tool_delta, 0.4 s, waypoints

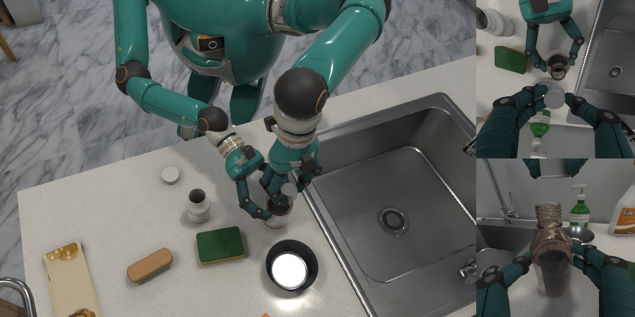R 100 740 351, 60 25 -76, -79 0 -62, 53, tips 0 -40 146, 12 30 146, -12 30 146. L 114 626 327, 7 99 -14, 90 0 44, 23, tips 0 20 145, 12 -20 146, -12 -19 146. Camera 809, 2 84 53, 100 -3 0

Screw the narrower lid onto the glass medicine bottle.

R500500500500500500484t500525494i500479495m500479495 L504500499500500500486t500479490i500518493m500518493
